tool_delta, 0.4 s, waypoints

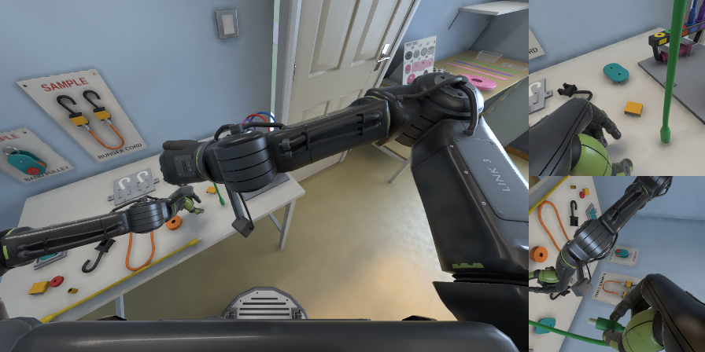R -157 288 273, -18 61 77, -97 1 -23, 4, tips 16 32 125, 16 57 126, 7 45 63, -10 43 56, -22 42 51. L -231 550 322, 39 91 16, 43 -3 -90, 17, tips 15 -25 124, 15 -69 125, 6 -44 74, -10 -41 66, -21 -39 60. Base. Head 0 50. Camera 1392, 0 77 64, 100 0 0

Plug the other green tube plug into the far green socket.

R500500500500500500496t502514496i502488496m500500500r500500500l500500500 L537496534495506498485t501492498i501507498m500500499r500501499l500500498 B500500500
